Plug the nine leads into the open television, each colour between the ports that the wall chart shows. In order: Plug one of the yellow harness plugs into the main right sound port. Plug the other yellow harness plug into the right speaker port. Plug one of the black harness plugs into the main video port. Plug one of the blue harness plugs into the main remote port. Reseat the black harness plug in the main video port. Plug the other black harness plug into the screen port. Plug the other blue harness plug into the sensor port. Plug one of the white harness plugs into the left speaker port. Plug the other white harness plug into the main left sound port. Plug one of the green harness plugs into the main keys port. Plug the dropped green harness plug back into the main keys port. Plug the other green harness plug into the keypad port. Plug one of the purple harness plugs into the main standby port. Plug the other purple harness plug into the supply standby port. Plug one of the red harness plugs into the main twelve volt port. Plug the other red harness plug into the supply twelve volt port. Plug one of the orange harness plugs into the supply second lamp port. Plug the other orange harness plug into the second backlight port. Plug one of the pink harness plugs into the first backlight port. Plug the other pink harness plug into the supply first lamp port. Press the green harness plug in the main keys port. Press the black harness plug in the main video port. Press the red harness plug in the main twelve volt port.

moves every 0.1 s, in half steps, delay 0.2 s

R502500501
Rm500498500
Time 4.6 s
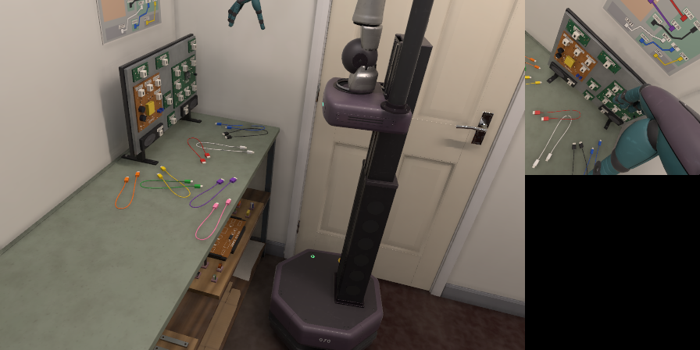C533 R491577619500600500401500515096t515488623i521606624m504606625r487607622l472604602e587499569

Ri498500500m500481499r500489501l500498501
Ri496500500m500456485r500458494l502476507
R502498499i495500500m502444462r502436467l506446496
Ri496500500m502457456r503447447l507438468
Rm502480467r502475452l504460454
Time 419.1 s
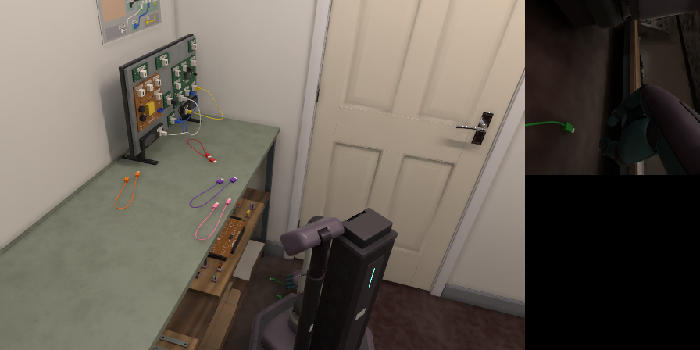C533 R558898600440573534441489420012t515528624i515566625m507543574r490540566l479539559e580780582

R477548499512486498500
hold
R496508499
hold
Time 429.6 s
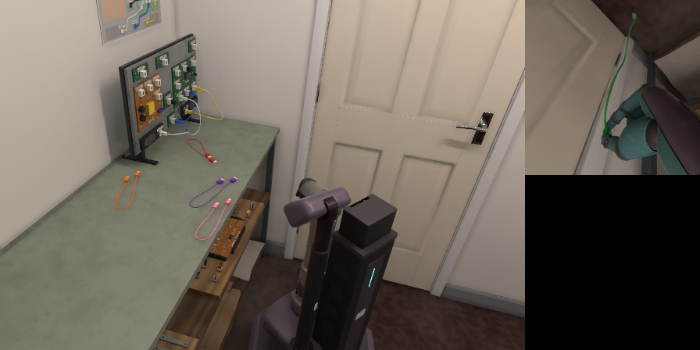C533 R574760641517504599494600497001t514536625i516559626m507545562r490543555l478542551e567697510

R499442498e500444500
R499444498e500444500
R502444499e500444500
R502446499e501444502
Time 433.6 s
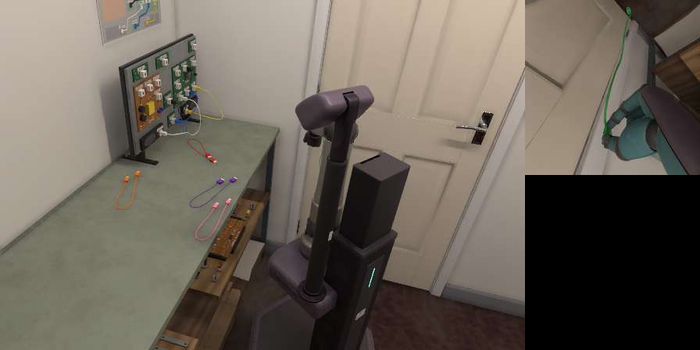C533 R574690641517504599494600497000t513536624i516559626m507545562r490543555l478542551e567625510

R501454498e500454500
R501446498e499448498
R501438498e499444498
R502430499e499442496
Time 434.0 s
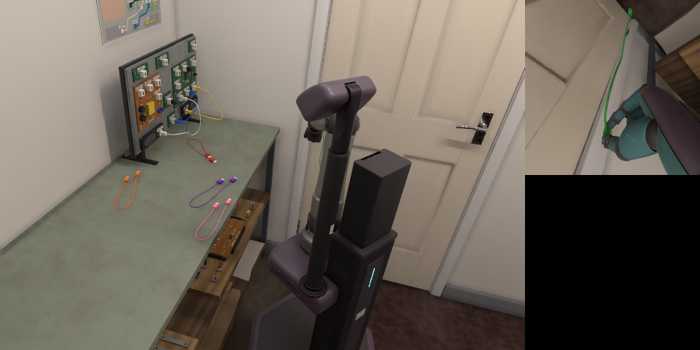C533 R574683641517504599494600497000t513536624i516559626m507545562r490543555l478542551e567618510

R502432499e499442498
R502436499e499442498
R500438500e499442498
R500440500e500444500
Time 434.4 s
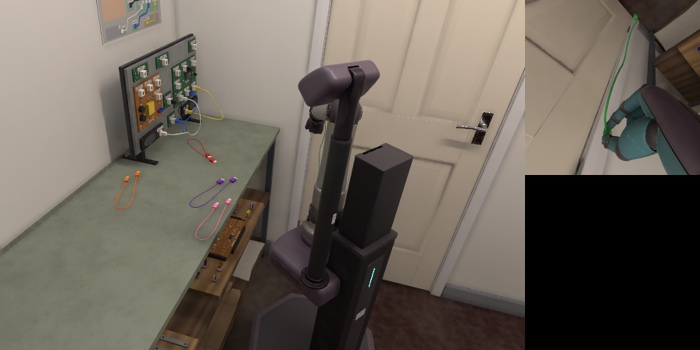C533 R574673641517504599494600497000t513536624i516559626m507545562r490543555l478542551e567609510

R500444500e500444500
R501446498e500444500
R501444498e500444500
R501444498e500444500
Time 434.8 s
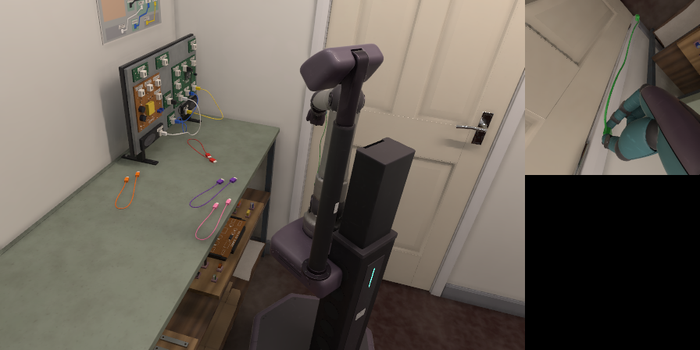C533 R574663641517504599494600497000t513536624i516559626m507545562r490543555l478542551e567600510

R500442500e500444500
R502444499e500444500
R502444499e500444500
R501442498e500444500
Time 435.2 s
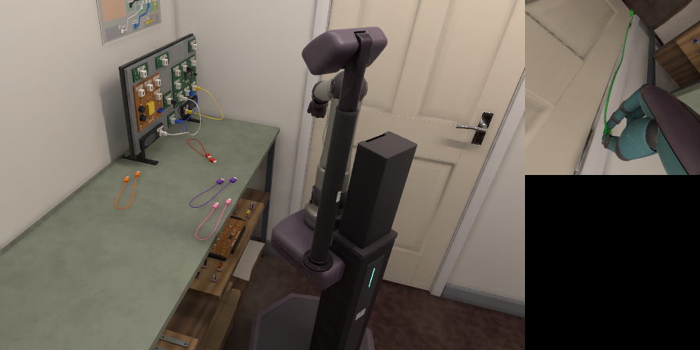C533 R574654641517504599494600497000t513536624i516559626m507545562r490543555l478542551e567591510

R501442498e500444500
R499444498e500444500
R500446500e501444502
R500442500e500444500
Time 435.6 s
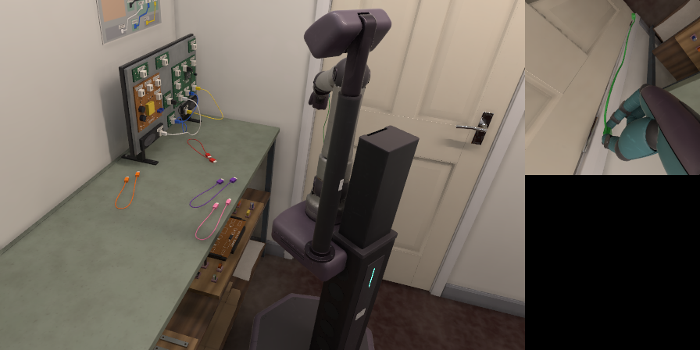C533 R574645641517504599494600497000t513536624i516559626m507545562r490543555l478542551e567582510

R502442499e500444500
R502442499e500444500
R501446498e500444500
R501444498e500444500
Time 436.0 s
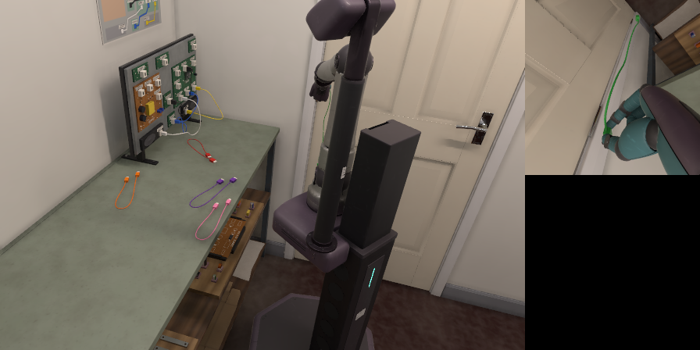C533 R574636641517504599494600497000t513536624i516559626m507545562r490543555l478542551e567573510

R501444498e500444500
R502440499e500444500
R502444499t503513495e500444500
R502442499e500444500
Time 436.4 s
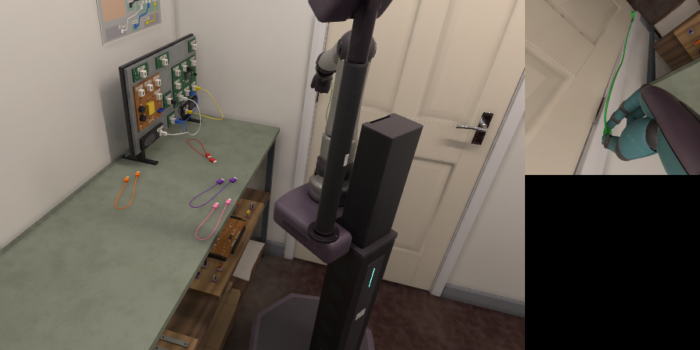C533 R574627641517504599494600497000t513536624i516559626m507545562r490543555l478542551e567564510

R499444498e500444500
R499442498e500444500
R501442498e500444500
R502442499e500444500
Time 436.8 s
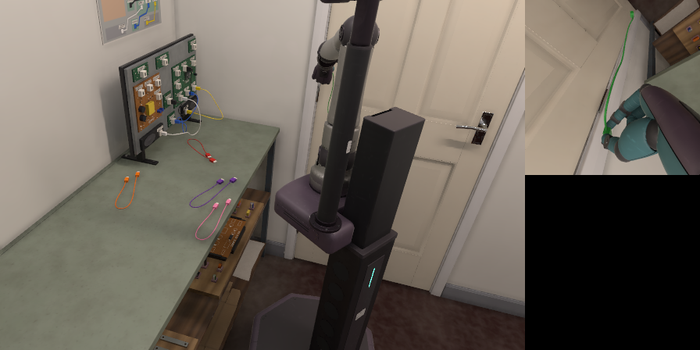C533 R574618641517504599494600497001t514536624i516558626m507545562r490543555l478542551e567555510

R502444499e500444500
R502444499e500444500
R502444499e500444500
R501444498e500444500
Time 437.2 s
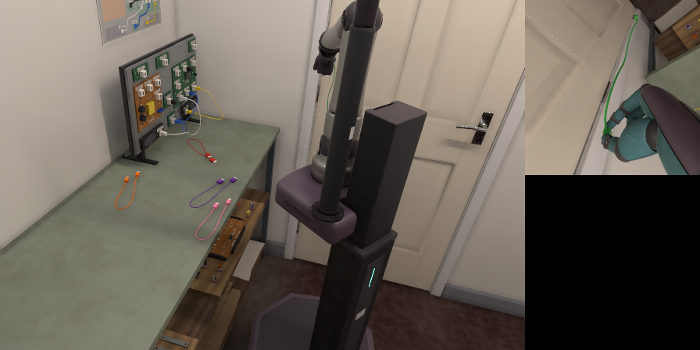C533 R574609641517504599494600497001t514536624i516558626m507545562r490543555l478542551e567546510

R501444498e500444500
R499444498e500444500
R502446499e501444502
R500450500e501444504
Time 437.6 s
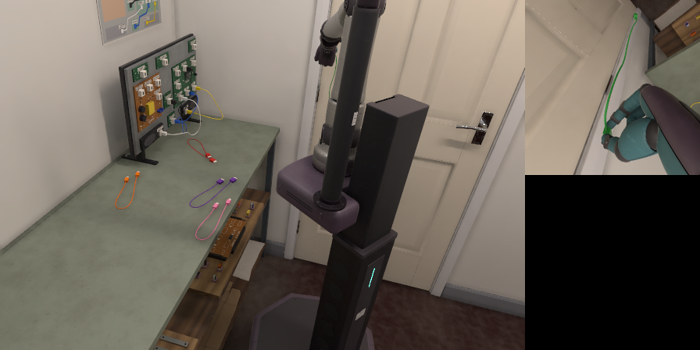C533 R574600641517504599494600497001t514536624i516558626m507545562r490543555l478542551e567537510

R502458499e502448506
R501466498e501458504
R501476498e501472502
hold
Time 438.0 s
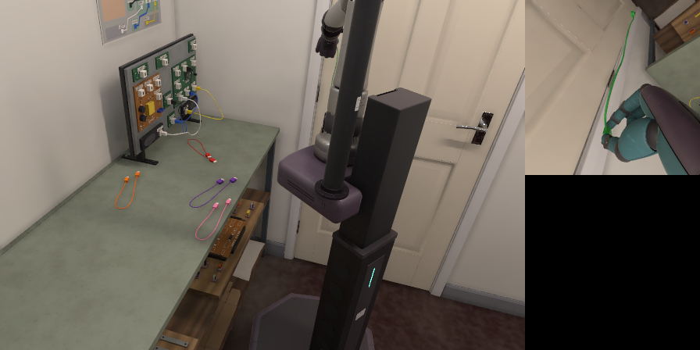C533 R574593641517504599494600497001t514536624i516558626m507545562r490543555l478542551e567528511

hold
hold
hold
R502490499e498494501
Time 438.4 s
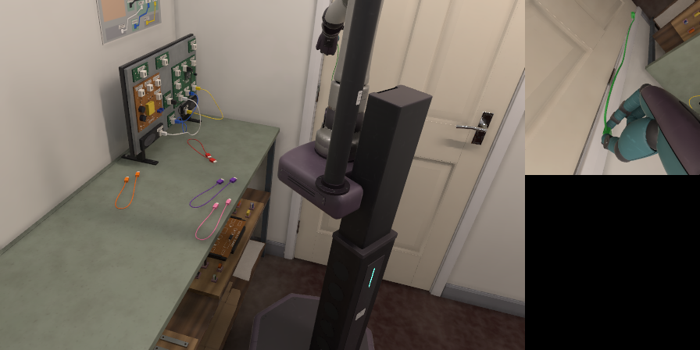C533 R574592641517504599494600497001t514536624i516558626m507545562r490543555l478542551e567527511

R502476499e498480501
R502458499e499462498
R501442498e499450498
R501436498e501444498
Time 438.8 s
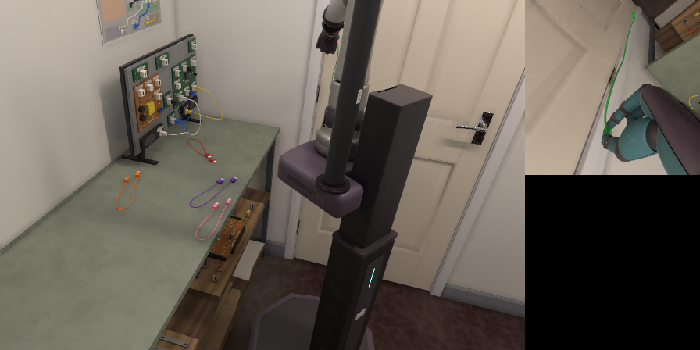C533 R574589641517504599494600497001t514536624i516558626m507545562r490543555l478542551e567524511

R501438498e499442498
R502452499e501446504
hold
hold
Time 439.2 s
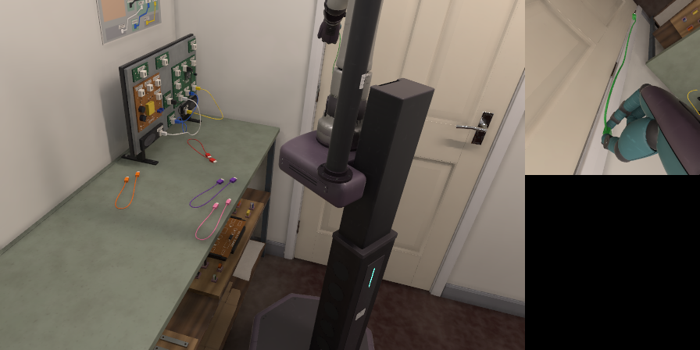C533 R574579641517504599494600497001t514536624i516558626m507545562r490543555l478542551e567515510

hold
hold
hold
hold
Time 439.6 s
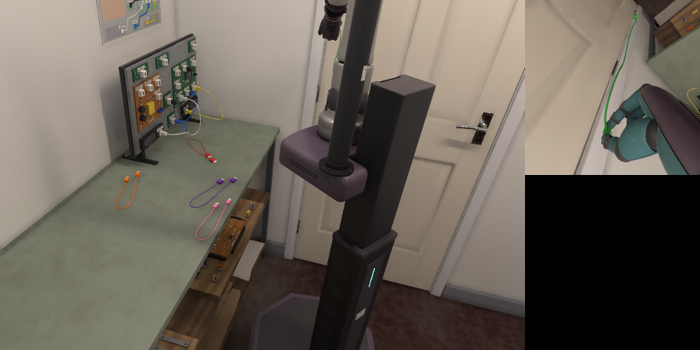C533 R574578641517504599494600497001t514536624i516558626m507545562r490543555l478542551e567513511

hold
R499498498t501513496
B501497506
B504491516
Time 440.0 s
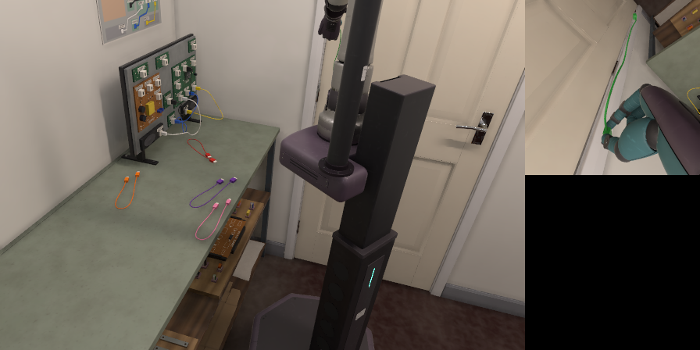C533 R574578641517504599494600497001t514536624i516558626m507545562r490543555l478542551e567513511

B507484529
B510477541
B513471552
B516466561
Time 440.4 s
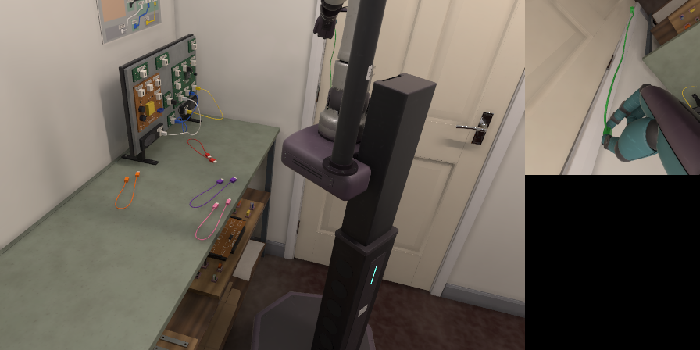C533 R566578645509504599494600496001t514536624i516558626m507545562r490543555l478542551e568513515

B518463569
B520460575
B521457579
B521456581
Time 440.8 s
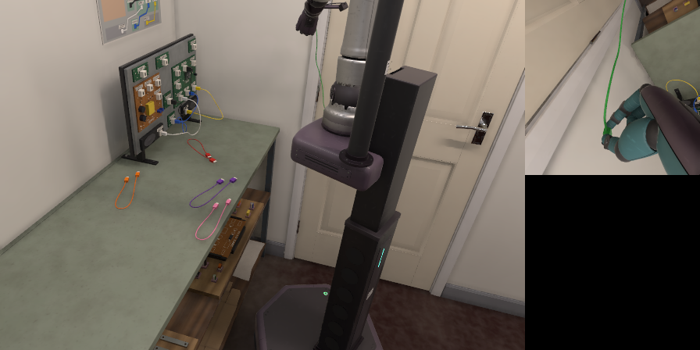C533 R543578656490504599495600495001t514536624i516558626m507545562r490543555l478542551e570513529

B521457581
B521458579
B520460574
B518464567
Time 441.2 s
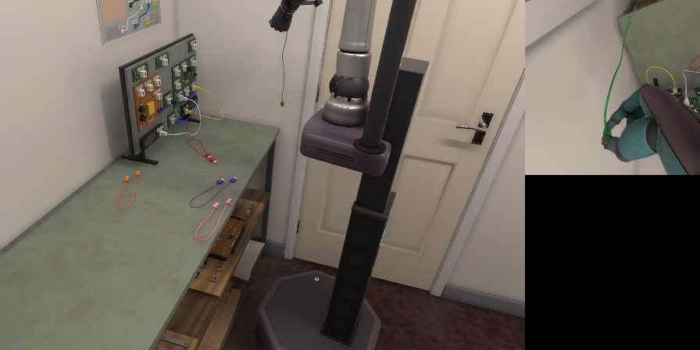C533 R514578663467504594496600494001t514536624i516558626m507545562r490543555l478542551e570513545

B515469559
B512474549
B509479538
B506486525
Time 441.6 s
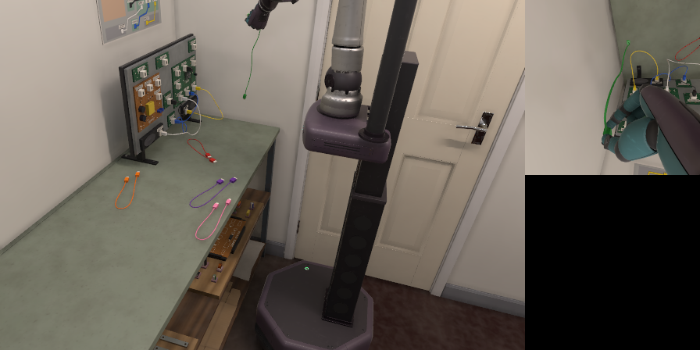C533 R490578664451504587497600493001t514536624i516558626m507545562r490543555l478542551e566513557

B503493513
hold
hold
hold
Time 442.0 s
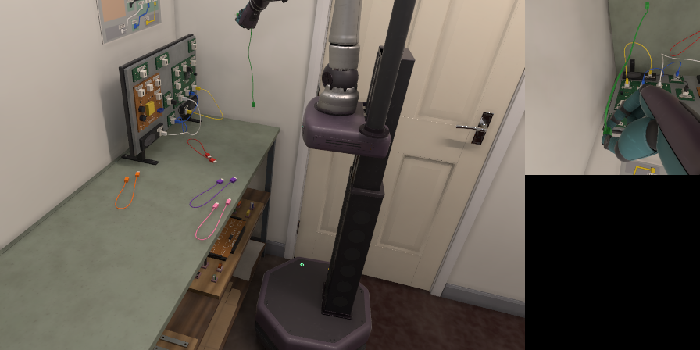C533 R484578663447504585497600493001t514536624i516558626m507545562r490543555l478542551e565513560

hold
hold
hold
hold
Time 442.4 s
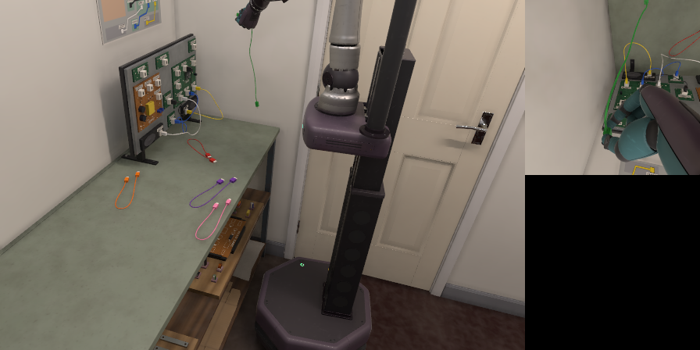C533 R484578663447504585497600493001t514536624i516558626m507545562r490543555l478542551e565513560

hold
hold
hold
hold
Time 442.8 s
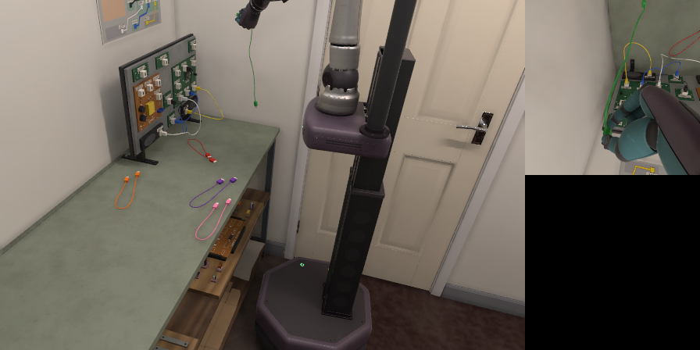C533 R484578663447504585497600493001t514536624i516558626m507545562r490543555l478542551e565513560

hold
hold
hold
hold
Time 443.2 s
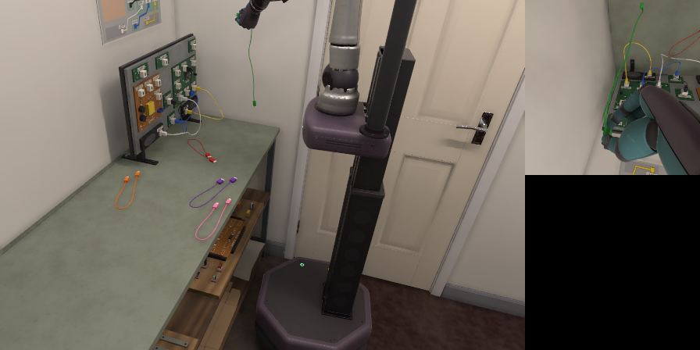C533 R484578663447504585497600493001t514536624i516558626m507545562r490543555l478542551e565513560

hold
hold
hold
hold
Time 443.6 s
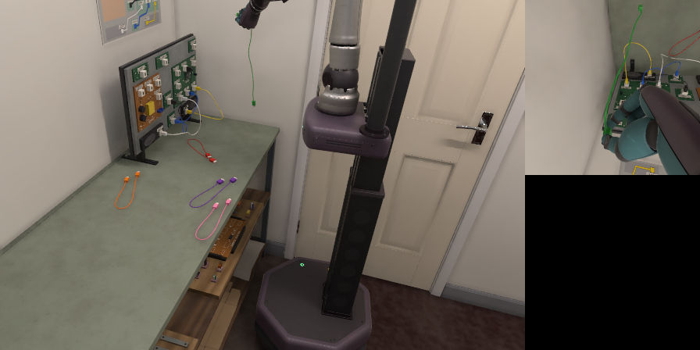C533 R484578663447504585497600493001t514536624i516558626m507545562r490543555l478542551e565513560

hold
hold
hold
hold
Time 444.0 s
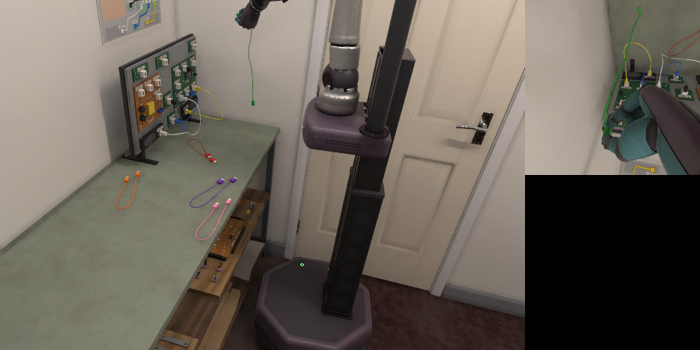C533 R484578663447504585497600493001t514536624i516558626m507545562r490543555l478542551e565513560

Rt503514496
hold
hold
hold
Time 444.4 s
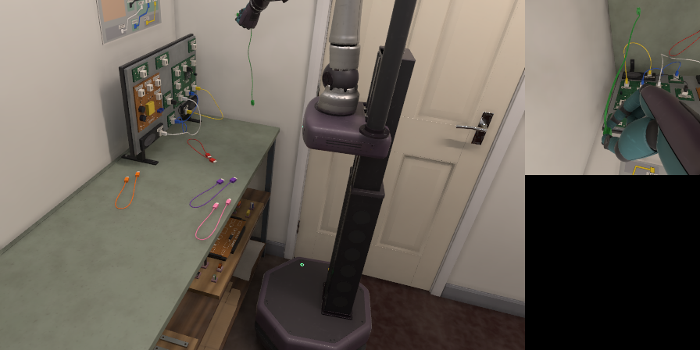C533 R484578663447504585497600493001t514536624i516558626m507545562r490543555l478542551e565513560

hold
hold
hold
hold
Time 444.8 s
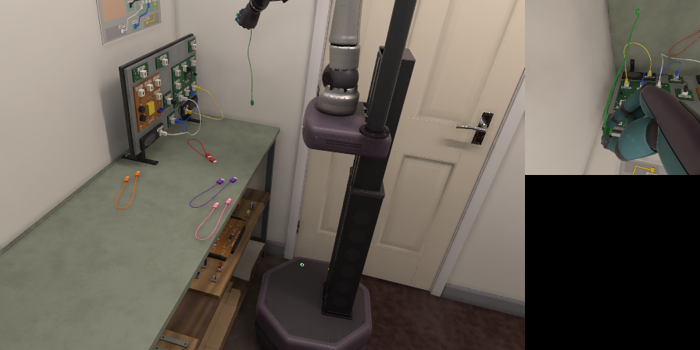C533 R484578663447504585497600493001t514536624i516558626m507545562r490543555l478542551e565513560

hold
hold
hold
hold
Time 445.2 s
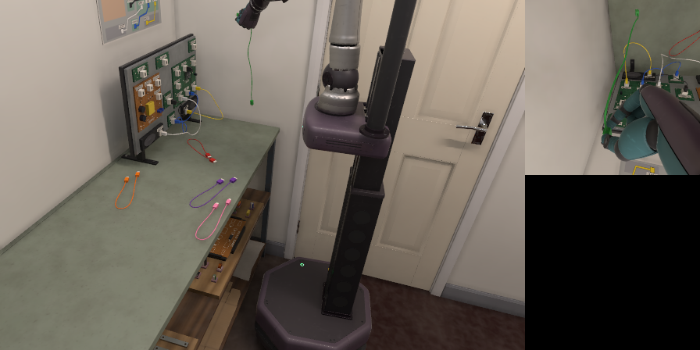C533 R484578663447504585497600493001t514536624i516558626m507545562r490543555l478542551e565513560

hold
hold
hold
hold
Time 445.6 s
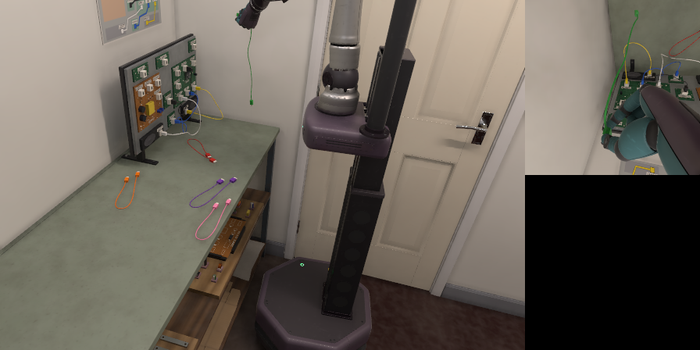C533 R484578663447504585497600493001t514536624i516558626m507545562r490543555l478542551e565513560

hold
hold
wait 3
R499518502
R494538508500498500500
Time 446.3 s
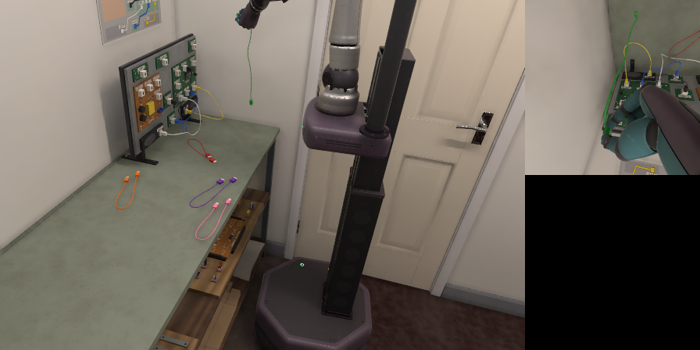C533 R484578663447504585497600493001t514536624i516558626m507545562r490543555l478542551e565513560

R487564512500496500500
R483580511502496499500
R478590504502496499500
R475592493502496499500
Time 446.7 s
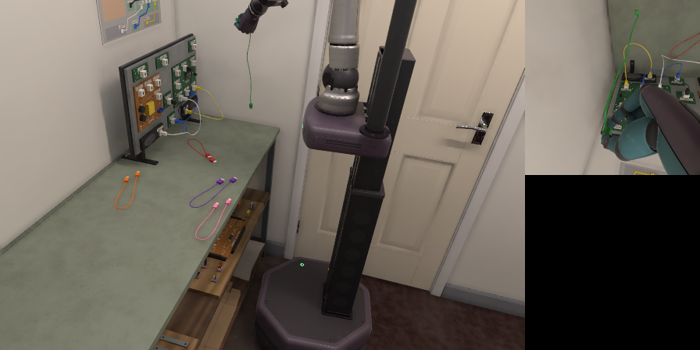C533 R483586664446504584497600494001t514536624i516558626m507545562r490543555l478542551e561514565

R477582480500496500500
R479570473
R484556467500498500500t501514495
R483554457500498500500
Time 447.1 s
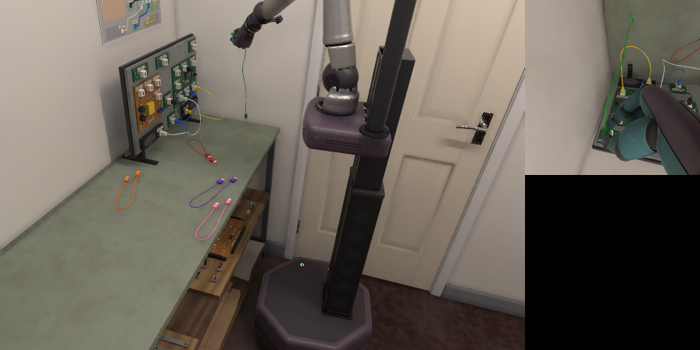C533 R478600663444504583498600494001t514536624i516558626m507545562r490543555l478542551e549516566

R482554447502496499500
R477556438
R474558435502496499500
R468562449502498501500
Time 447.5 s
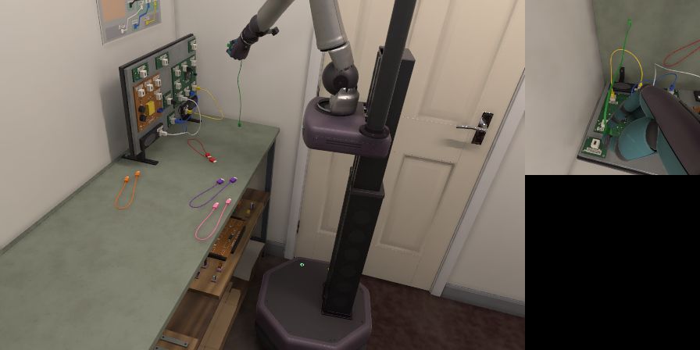C533 R475610655443504582498600494001t514536624i516558626m507545562r490543555l478542551e533520555

R462570472
R457572504
R455572532
R460564556
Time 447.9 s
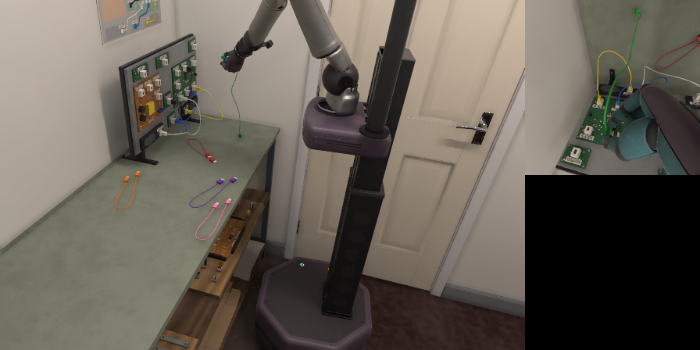C533 R469620649442503582498600495001t514536624i516558626m507545562r490543555l478542551e517530546

R467556570t502515495i503484494
R473544583t502518494i503481493
R474536589t503521492i504479491
R475528591t503523491i504476490
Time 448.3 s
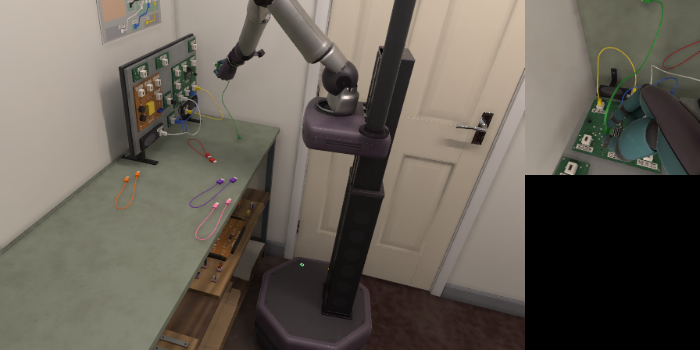C533 R462630659443503582498600495000t514536624i516558626m507545562r490543555l478542551e505541553

R471526590t504526489i505474488
R461522585t505527489i503472487
R448520576t508527489i502473487
R439514560
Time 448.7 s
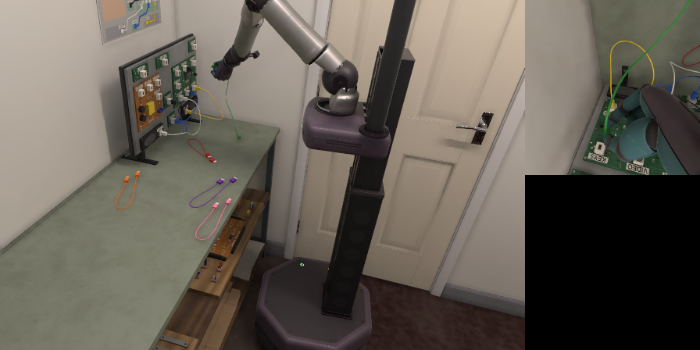C533 R457635674443503582498600495000t510537624i517557626m507545562r490543555l478542551e502546567

R437508542t510527488
R440500524
R448496514t510526489i504474488
R462496507t509518493i502481492
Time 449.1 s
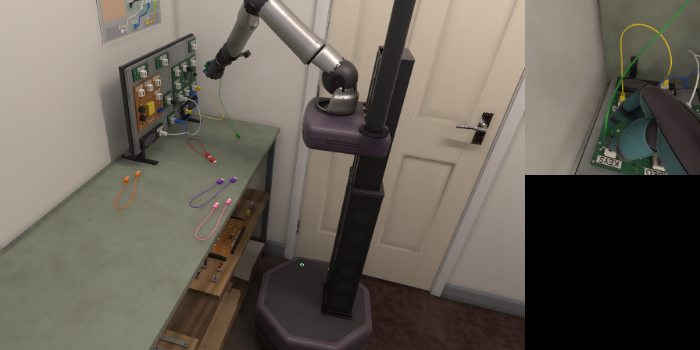C533 R447637682442503582498600495000t511537624i517557626m507545562r490543555l478542551e502550578

Rt508513496i501487495
hold
Rt502514496
hold
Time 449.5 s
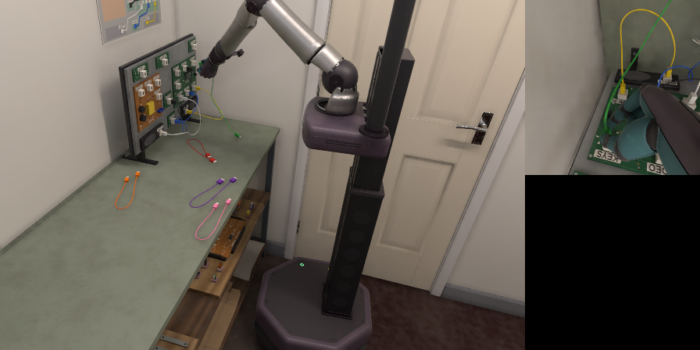C533 R442636683442503582498600495001t517536624i516558626m507545562r490543555l478542551e503550581

R501498498
hold
hold
R503500495
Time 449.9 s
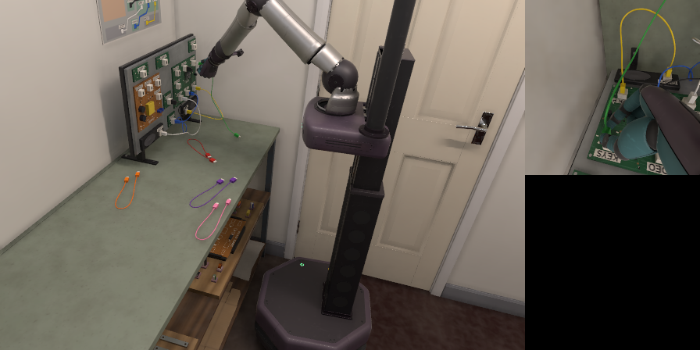C533 R442636683442503582498600495001t517536625i516558626m507545562r490543555l478542551e503550581

Rt500514495
hold
hold
hold
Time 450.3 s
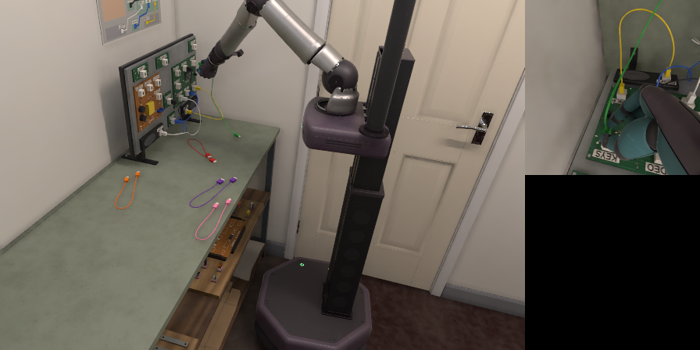C533 R442637683442503582498600495001t516536625i516559626m507545562r490543555l478542551e503550581

hold
hold
hold
hold
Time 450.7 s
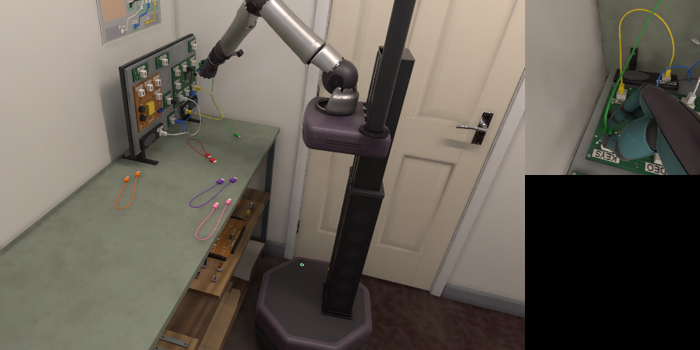C533 R442637683442503582498600495001t516536625i516559626m507545562r490543555l478542551e503551581

hold
Rt499514495
hold
hold
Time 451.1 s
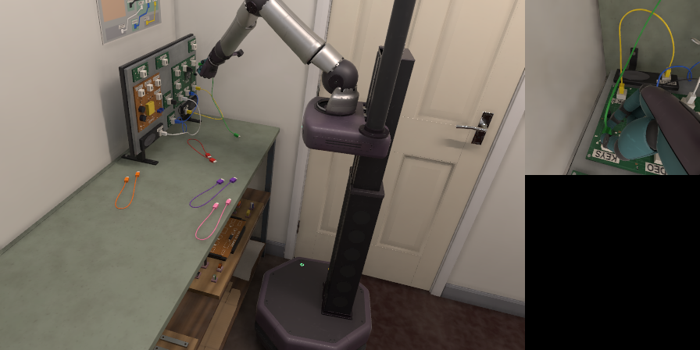C533 R442637683442503582498600495001t515536625i516559626m507545562r490543555l478542551e503551581

hold
hold
hold
R500498500509498487500t503513495
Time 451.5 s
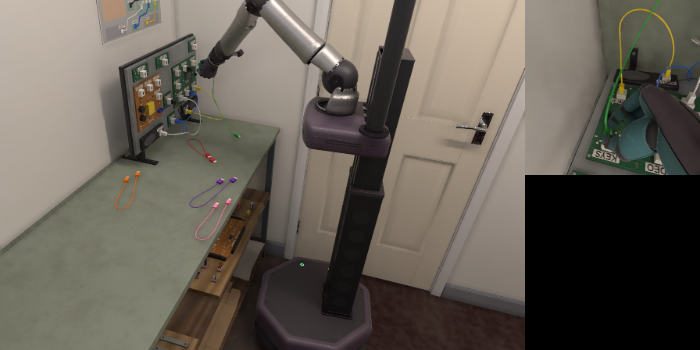C533 R442637683442503582498600495000t513536624i516559626m507545562r490543555l478542551e503551581

R498496499516498476500
R496496499517498478500
R498498499
R498498501
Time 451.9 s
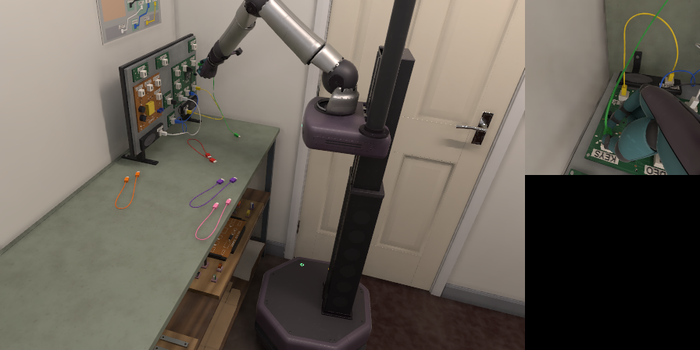C533 R441636683442503581507600501001t513536624i516558626m507545562r490543555l478542551e502551580

R498500501
R496498501
R494500502499500498500
R492498500
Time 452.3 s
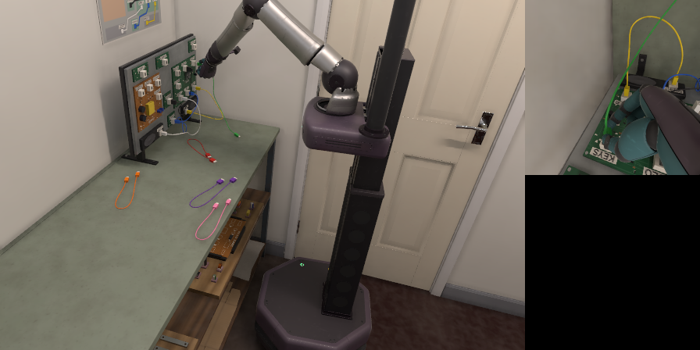C533 R440636683442503581509600503001t513536624i516558626m507545562r490543555l478542551e501552579

R492498500501500496500
R489496499503500495500
R485496500502500493500t503516495i503484494
R484494501t502519494i503481493
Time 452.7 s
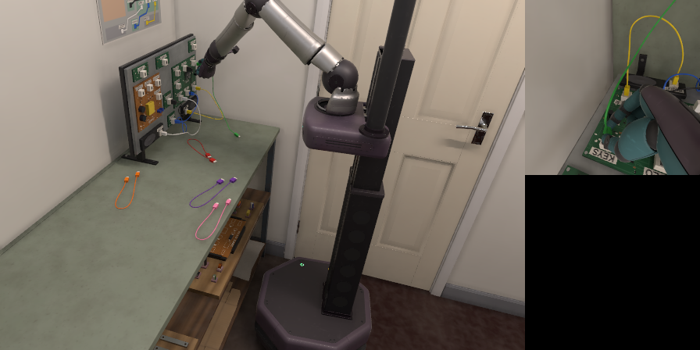C533 R440636683442504582511599503000t514536624i516559626m507545562r490543555l478542551e502552582

R482494501501498496500t502521492i504478491
Rt501523491i504475489
R484496501t501525490i505473488
Rt501526489i505471487
